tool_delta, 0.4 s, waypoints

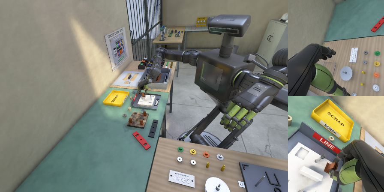R -58 633 934, -1 100 0, -96 -1 28, 7, tips 15 33 124, 15 65 125, 7 45 63, -10 43 56, -22 41 51. L 298 365 346, 0 100 0, 93 0 36, 96, tips 15 12 123, 21 -106 124, 4 -106 125, -13 -107 122, -28 -104 102. Base. Camera 1537, -5 58 81, 100 8 0

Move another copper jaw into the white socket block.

R515501448500500500507t500494500i500503500m500499506r500499504l500499503 L500500500
